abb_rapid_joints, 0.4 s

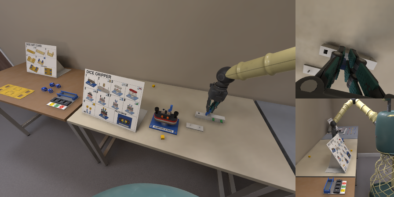R joints 142 37 16 111 -54 -50 46, 688 -339 82, -1 1 -100, -22 -98 0, 11. Torso joints 597. Base. Camera 135 7 605, 76 7 -65, 9 -100 0
MoveAbsJ [142.4,36.7,16.2,110.6,-54.5,-49.8,45.5], vmax, fine, tool0;
g_MoveTo 11.0;
Set_torso [597.1];
Set_base [0.0,0.0,0.0];

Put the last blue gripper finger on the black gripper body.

MoveAbsJ [145.3,36.6,18.4,111.6,-53.1,-53.0,42.9], vmax, fine, tool0;
g_MoveTo 6.2;
Set_base [-0.1,0.0,0.0];
